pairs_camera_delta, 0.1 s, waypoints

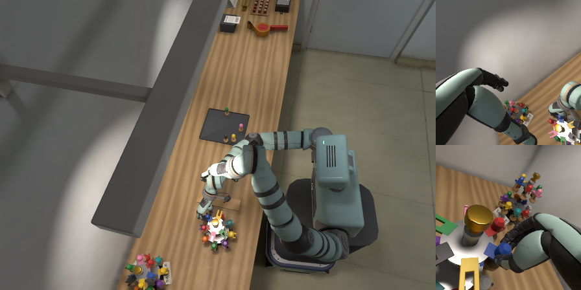R -47 323 1295, 21 66 72, -81 53 -25, 16, tips 12 25 104, 17 54 105, 3 53 105. L 8 108 926, 6 49 87, 99 7 -10, 81, tips 13 10 103, 18 -89 104, 3 -90 105. Base. Camera 1498, -6 -49 -87

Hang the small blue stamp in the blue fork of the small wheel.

R: position x=+0 y=+0 z=+0 rotation rx=+0.0 ry=+0.1 rz=+0.4 grip=+3 thumb thumb_x=+0 thumb_y=-2 thumb_z=+0 index index_x=+0 index_y=+1 index_z=+0 middle middle_x=+0 middle_y=+1 middle_z=+0 | L: position x=+0 y=+0 z=+0 rotation rx=-0.1 ry=+0.1 rz=-0.1
